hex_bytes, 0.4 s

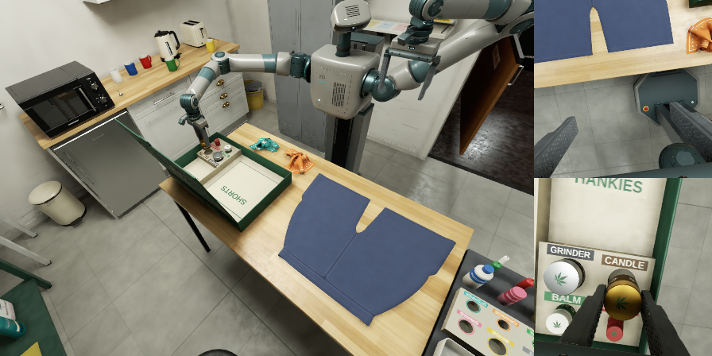R -449 870 1098, 0 100 0, -75 0 66, 47. L 421 496 822, 0 100 0, -75 0 66, 128. Base. Camera 978, -8 74 67, 99 11 0

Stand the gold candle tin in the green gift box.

7FF7FB907800800800A9D800800800800800800000800800800
